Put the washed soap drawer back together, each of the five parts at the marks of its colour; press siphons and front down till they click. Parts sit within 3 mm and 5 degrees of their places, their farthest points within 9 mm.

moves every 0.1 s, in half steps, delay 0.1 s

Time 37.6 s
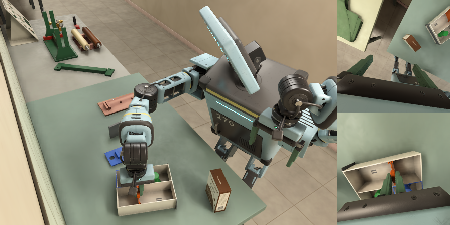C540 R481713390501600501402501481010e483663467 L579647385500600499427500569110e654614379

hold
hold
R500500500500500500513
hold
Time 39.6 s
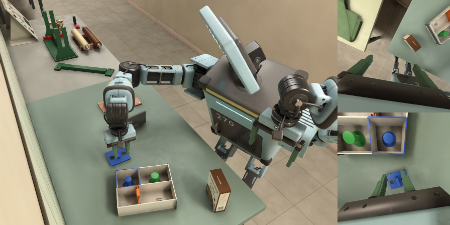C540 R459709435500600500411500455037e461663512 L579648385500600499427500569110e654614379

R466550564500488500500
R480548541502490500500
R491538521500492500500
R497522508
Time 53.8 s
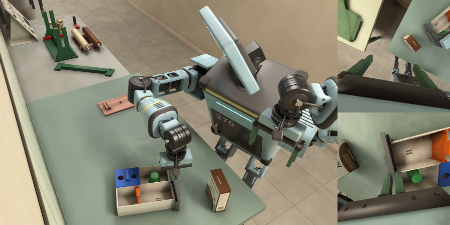C540 R513711407500600500402500481009e476660475 L579647385500600499427500569110e654614379

R500504500
hold
R500504500
R500512500
R500520500
R500526500
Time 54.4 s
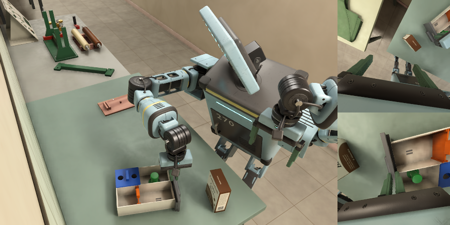C540 R513711407500600500402500481009e476660475 L579647385500600499427500569110e654614379

R502532500
hold
hold
hold
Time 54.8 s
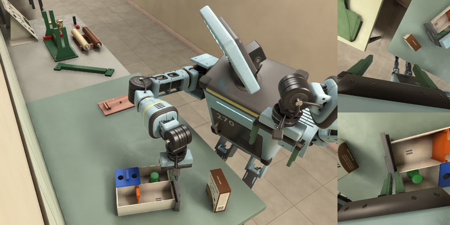C540 R513711407499600500402499481009e477660475 L579648385500600499427501569110e654614379

hold
R500516500
R500502500500500498513
R502498500
R502494500
hold
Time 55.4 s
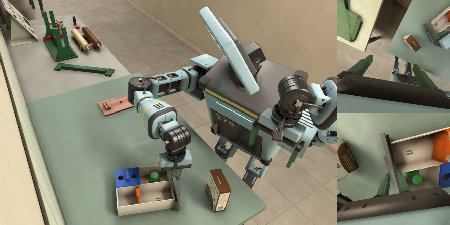C540 R513712407500600500402500481022e476660475 L579648385500600499427500569110e654614379

R500496500
R498480500
R498460500500500500540e504472503
R491436503500500500540
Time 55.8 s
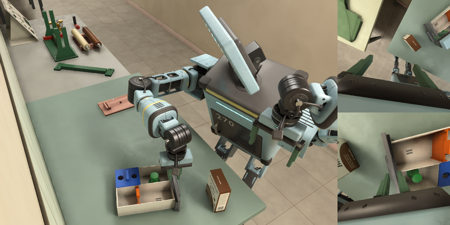C540 R513710407500600500402500481022e476659475 L579647385500600499427500569110e654614379

R482420510500500500540
R465418519500500500540
R448430527500500500540
R441454532502500500540
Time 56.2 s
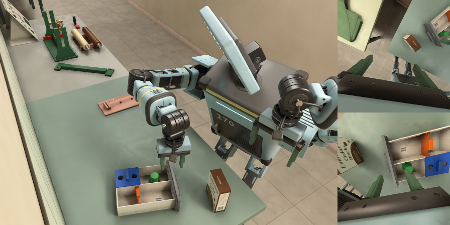C540 R510694409500600500402500481066e476651478 L579647385500600499427500569110e654614379

R445478530502500500530
R461502520e483502530
R478516511e489504519
R493516503
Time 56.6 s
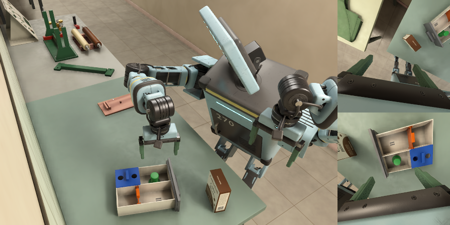C540 R498688415500600500402500481110e472650487 L579647385500600499427500569110e654614379

R498508502500500500500
R500500500
hold
hold
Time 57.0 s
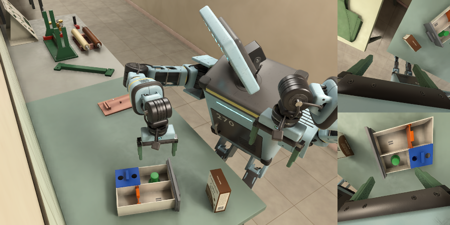C540 R497690416500600500402500481110e471650487 L579647385500600499427500569110e654614379

hold
hold
hold
hold
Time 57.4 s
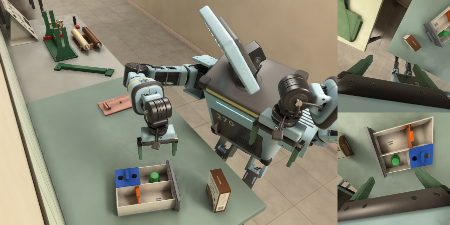C540 R497690416500600500402500481110e471650487 L579647385500600499427500569110e654614379

hold
hold
hold
hold
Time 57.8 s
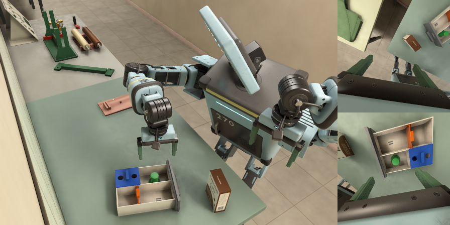C540 R497690416500600500402500481110e471650487 L579647385500600499427500569110e654614379

done
